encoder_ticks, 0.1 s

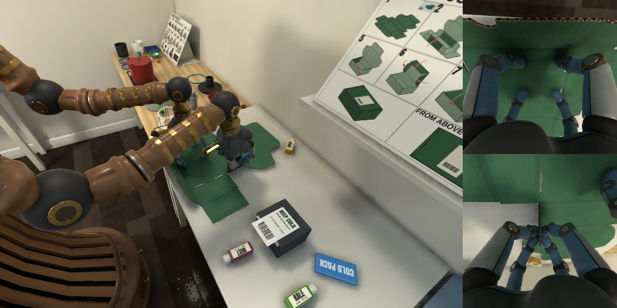R joints 9 27 -29 74 14 -82 -31, 790 -104 57, 26 11 -96, 61 75 25, 7, tips 0 -14 177, 13 0 176, 0 12 176, -13 -1 176. L joints -3 19 -21 81 7 -99 -16, 643 48 21, 0 0 -100, -76 65 0, 93, tips 0 57 179, 56 1 179, 0 -56 179, -57 0 179. Torso joints 512. Base. Camera 478 -599 651, 36 62 -70, 88 -47 3
2154,2360,1717,2891,2208,1118,1696,7,0,-14,177,13,0,176,0,12,176,-13,-1,176,2010,2265,1808,2974,2125,922,1865,93,0,57,179,56,1,179,0,-56,179,-57,0,179,512,0,0,2048

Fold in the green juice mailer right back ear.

2177,2321,1721,2962,2218,1103,1674,0,0,-11,175,8,-2,173,1,8,173,-11,3,175,2009,2259,1807,2958,2123,943,1864,101,0,58,179,65,-3,181,1,-62,181,-61,1,181,511,0,0,2048
